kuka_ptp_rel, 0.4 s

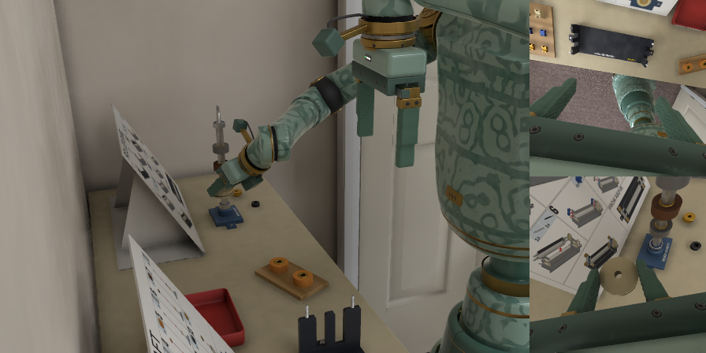R joints 56 34 -70 94 58 -131 -28, 548 -305 140, 44 -63 -64, -82 -57 0, 50. L joints 122 57 -94 108 156 -128 100, 420 278 419, 1 -1 -100, 1 -100 1, 110. Torso joints 368. Base. Camera 722 959 671, -20 -91 -37, -97 23 -4

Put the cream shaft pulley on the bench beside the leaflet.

R: PTP_REL {A1 -2.00, A2 -5.27, A3 -7.85, A4 -13.93, A5 -10.11, A6 14.99, A7 -0.60}
R: GRIP(41.6)
L: PTP_REL {A1 0.21, A2 0.00, A3 -0.03, A4 0.06, A5 0.19, A6 -0.10, A7 0.13}
